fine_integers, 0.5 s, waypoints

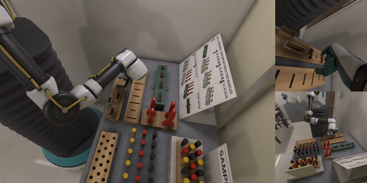R 365 -291 58, 37 9 -92, -26 97 -1, 34, tips 15 13 125, 15 81 125, 7 44 74, -10 40 66, -22 39 59. Base. Camera 14 -706 704, 43 39 -81, 70 -71 3
36512,-29050,5838,-3613,27296,568,3398,1454,1322,12456,1478,8065,12546,664,4375,7368,-987,4014,6596,-2169,3859,5904,0,0,0

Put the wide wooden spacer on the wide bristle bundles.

33604,-27401,4383,-8318,26460,1591,3392,1470,1275,12452,1500,8076,12539,666,4369,7348,-989,4017,6612,-2148,3860,5906,4,5,4
